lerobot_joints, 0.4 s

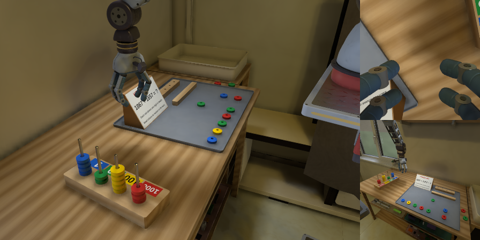R joints -20 56 87 0 38 -52, 762 214 200, 0 0 -100, 31 95 0, 44, tips 18 -30 147, 18 30 146, -18 30 146, -18 -30 146. Torso joints 578. Base. Camera 178 822 587, 48 -73 -49, -83 -55 1
{"j1.pos": -19.8, "j2.pos": 55.7, "j3.pos": 86.7, "j4.pos": -0.1, "j5.pos": 37.7, "j6.pos": -52.3, "grip.pos": 35, "thumb_x.pos": 18.4, "thumb_y.pos": -29.9, "thumb_z.pos": 146.8, "index_x.pos": 18.4, "index_y.pos": 30.0, "index_z.pos": 146.2, "middle_x.pos": -18.4, "middle_y.pos": 29.9, "middle_z.pos": 146.3, "ring_x.pos": -18.4, "ring_y.pos": -29.8, "ring_z.pos": 146.3, "t1.pos": 578.2, "forward.pos": 0.0, "left.pos": 0.0, "turn_left.pos": 0.0}

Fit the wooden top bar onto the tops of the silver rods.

{"j1.pos": -10.4, "j2.pos": 54.1, "j3.pos": 90.6, "j4.pos": -0.6, "j5.pos": 35.5, "j6.pos": -45.9, "grip.pos": 35, "thumb_x.pos": 18.6, "thumb_y.pos": -29.7, "thumb_z.pos": 146.8, "index_x.pos": 18.4, "index_y.pos": 29.7, "index_z.pos": 146.2, "middle_x.pos": -18.4, "middle_y.pos": 29.9, "middle_z.pos": 146.2, "ring_x.pos": -18.4, "ring_y.pos": -29.8, "ring_z.pos": 146.1, "t1.pos": 578.2, "forward.pos": 0.0, "left.pos": 0.0, "turn_left.pos": 0.0}
